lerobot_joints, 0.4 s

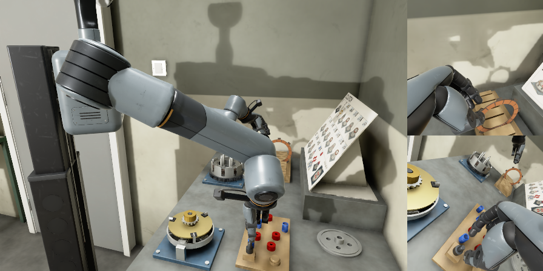R joints 28 98 -56 99 139 -47 -84, 438 -433 93, 0 0 -100, 40 92 0, 13, tips 17 26 124, 25 67 125, 6 43 75, -13 40 67. L joints 48 26 -56 80 3 -80 130, 726 90 170, 51 -24 -83, -50 -86 -6, 13, tips 16 -32 123, 25 -61 125, 6 -61 125, -13 -40 67. Torso joints 715. Base. Camera 194 -963 524, 22 93 -30, 97 -23 -1
{"right_j1.pos": 28.0, "right_j2.pos": 98.3, "right_j3.pos": -56.2, "right_j4.pos": 99.5, "right_j5.pos": 138.9, "right_j6.pos": -46.5, "right_j7.pos": -83.8, "right_grip.pos": 13, "right_thumb_x.pos": 16.9, "right_thumb_y.pos": 25.7, "right_thumb_z.pos": 123.7, "right_index_x.pos": 25.3, "right_index_y.pos": 66.7, "right_index_z.pos": 125.1, "right_middle_x.pos": 5.6, "right_middle_y.pos": 43.3, "right_middle_z.pos": 74.6, "right_ring_x.pos": -13.1, "right_ring_y.pos": 40.1, "right_ring_z.pos": 66.9, "left_j1.pos": 48.0, "left_j2.pos": 26.4, "left_j3.pos": -56.4, "left_j4.pos": 80.3, "left_j5.pos": 3.2, "left_j6.pos": -80.1, "left_j7.pos": 130.3, "left_grip.pos": 13, "left_thumb_x.pos": 16.4, "left_thumb_y.pos": -32.0, "left_thumb_z.pos": 123.1, "left_index_x.pos": 24.8, "left_index_y.pos": -60.9, "left_index_z.pos": 124.9, "left_middle_x.pos": 5.6, "left_middle_y.pos": -61.4, "left_middle_z.pos": 124.9, "left_ring_x.pos": -13.1, "left_ring_y.pos": -40.2, "left_ring_z.pos": 66.7, "t1.pos": 714.9, "forward.pos": 0.0, "left.pos": 0.0, "turn_left.pos": 0.0}

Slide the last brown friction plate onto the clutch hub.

{"right_j1.pos": 28.0, "right_j2.pos": 98.3, "right_j3.pos": -56.2, "right_j4.pos": 99.4, "right_j5.pos": 138.9, "right_j6.pos": -46.6, "right_j7.pos": -83.8, "right_grip.pos": 13, "right_thumb_x.pos": 17.2, "right_thumb_y.pos": 25.8, "right_thumb_z.pos": 123.5, "right_index_x.pos": 25.8, "right_index_y.pos": 66.8, "right_index_z.pos": 125.1, "right_middle_x.pos": 5.6, "right_middle_y.pos": 43.3, "right_middle_z.pos": 74.7, "right_ring_x.pos": -13.1, "right_ring_y.pos": 40.1, "right_ring_z.pos": 67.2, "left_j1.pos": 48.2, "left_j2.pos": 25.7, "left_j3.pos": -56.9, "left_j4.pos": 78.8, "left_j5.pos": 2.4, "left_j6.pos": -79.0, "left_j7.pos": 130.8, "left_grip.pos": 13, "left_thumb_x.pos": 16.4, "left_thumb_y.pos": -32.0, "left_thumb_z.pos": 123.1, "left_index_x.pos": 24.8, "left_index_y.pos": -60.8, "left_index_z.pos": 124.9, "left_middle_x.pos": 5.6, "left_middle_y.pos": -61.3, "left_middle_z.pos": 124.9, "left_ring_x.pos": -13.3, "left_ring_y.pos": -39.8, "left_ring_z.pos": 66.8, "t1.pos": 714.9, "forward.pos": 0.0, "left.pos": 0.0, "turn_left.pos": 0.0}
